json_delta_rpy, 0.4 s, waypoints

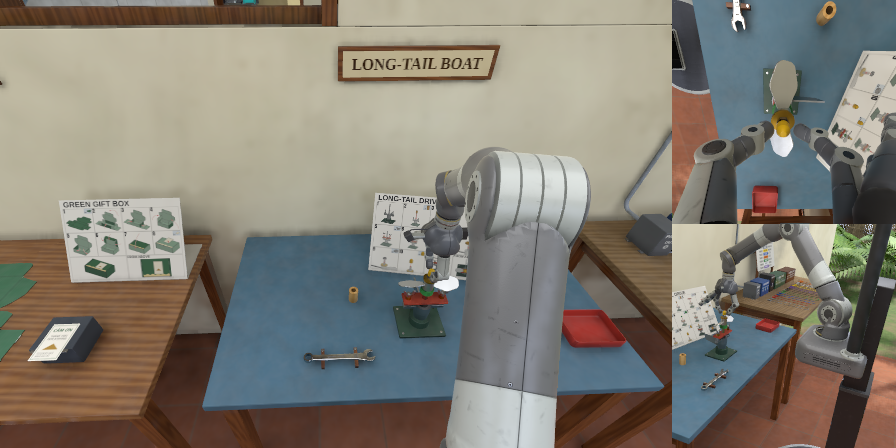R 649 -141 254, 3 0 -100, 100 1 3, 26, tips 0 -26 176, 30 125 157, 0 23 178, -30 125 157. Base. Camera 26 154 928, 78 -2 -63, -3 -100 0

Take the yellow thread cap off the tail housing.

{"arm": {"grip": 0.08, "thumb": {"thumb_x": 0.0, "thumb_y": 6.3, "thumb_z": 0.0}, "index": {"index_x": 0.0, "index_y": -0.6, "index_z": 0.3}, "middle": {"middle_x": 0.0, "middle_y": -7.5, "middle_z": 0.0}, "ring": {"ring_x": 0.0, "ring_y": -0.6, "ring_z": 0.3}}}
